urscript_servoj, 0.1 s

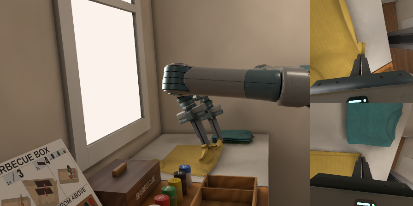R joints 92 26 -103 75 104 -94 120, 641 -201 834, -30 -9 -95, -90 -29 31, 4. L joints 99 25 -106 91 -61 82 -22, 561 87 888, -35 -11 -93, -93 -12 36, 4. Torso joints 625. Base. Camera -111 1262 1258, 62 -77 -13, -79 -61 -8
servoj([1.6028, 0.4610, -1.7942, 1.3142, 1.8106, -1.6484, 2.0939]) # right
rq_move(246) # right
servoj([1.7321, 0.4446, -1.8446, 1.5815, -1.0594, 1.4387, -0.3852]) # left
rq_move(246) # left
set_torso([0.625])
set_base([0.000, 0.000, 0.0000])

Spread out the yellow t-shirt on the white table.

servoj([1.5995, 0.4505, -1.7941, 1.2903, 1.8171, -1.6594, 2.0813]) # right
rq_move(245) # right
servoj([1.7219, 0.4408, -1.8389, 1.5538, -1.0533, 1.4554, -0.4306]) # left
rq_move(245) # left
set_base([0.000, 0.000, 0.0003])
